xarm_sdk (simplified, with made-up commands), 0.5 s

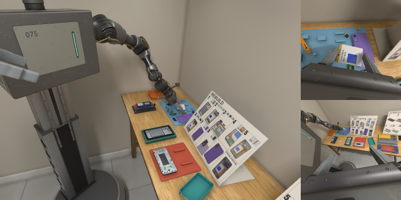R 368 -167 590, 10 81 -57, 99 -14 -3, 110. L 328 668 81, 56 41 -72, 59 -81 0, 75. Base. Camera 805 -266 719, -54 67 -51, 77 64 2
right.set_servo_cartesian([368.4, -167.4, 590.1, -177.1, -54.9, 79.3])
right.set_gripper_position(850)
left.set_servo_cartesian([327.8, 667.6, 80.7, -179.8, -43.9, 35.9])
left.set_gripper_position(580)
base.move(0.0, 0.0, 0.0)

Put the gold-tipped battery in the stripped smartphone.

right.set_servo_cartesian([368.4, -167.7, 590.1, -177.1, -54.9, 79.3])
left.set_servo_cartesian([332.7, 568.5, 80.8, -180.3, -44.1, 12.8])
left.set_gripper_position(542)
base.move(-0.2, 0.0, 0.0)
